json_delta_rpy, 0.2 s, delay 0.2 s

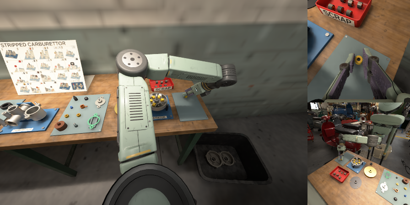R 711 -249 40, 51 30 -80, 51 -86 0, 19. Base. Head -5 46. Camera 236 -8 483, 69 -6 -72, -9 -100 0

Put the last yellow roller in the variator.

{"arm": {"position": {"x": 3.1, "y": 1.3, "z": 0.2}, "rotation": {"roll": -6.0, "pitch": 10.0, "yaw": -0.5}, "grip": 0.14}}
